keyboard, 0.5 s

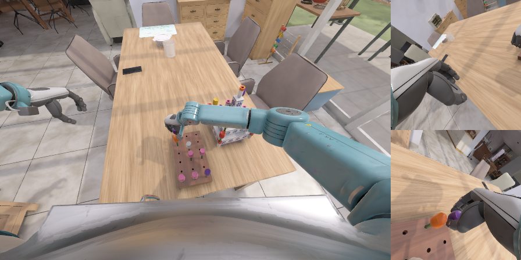R -104 556 351, 0 100 0, -82 0 57, 20, tips 16 28 124, 21 63 125, 4 63 125. L -414 353 292, 0 100 0, -7 0 -100, 41, tips 15 -19 124, 21 -75 126, 4 -75 125. Base. Head -2 57. Camera 672, 0 84 54, 100 0 0

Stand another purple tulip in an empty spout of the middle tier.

R> d1 r41 x15
